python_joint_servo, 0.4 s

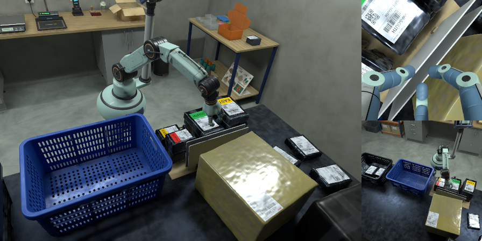R joints -3 36 62 19 72 3, 615 109 302, 4 32 -95, 100 -10 1, 23, tips 0 -20 146, 16 10 147, -17 10 147. Torso joints 283. Base. Camera 1164 -757 1104, -52 58 -63, 70 71 8
arm.servo_j([-0.048, 0.630, 1.081, 0.335, 1.257, 0.045])
arm.gripper.move(0.023)
arm.move_thumb(0.000, -0.020, 0.146)
arm.move_index(0.016, 0.010, 0.147)
arm.move_middle(-0.017, 0.010, 0.147)
torso.move(0.283)
base.move(0.000, 0.000, 0.000)

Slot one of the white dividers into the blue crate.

arm.servo_j([-0.022, 0.671, 1.092, 0.435, 1.142, 0.168])
arm.move_thumb(0.000, -0.020, 0.147)
arm.move_index(0.017, 0.009, 0.147)
arm.move_middle(-0.017, 0.009, 0.147)
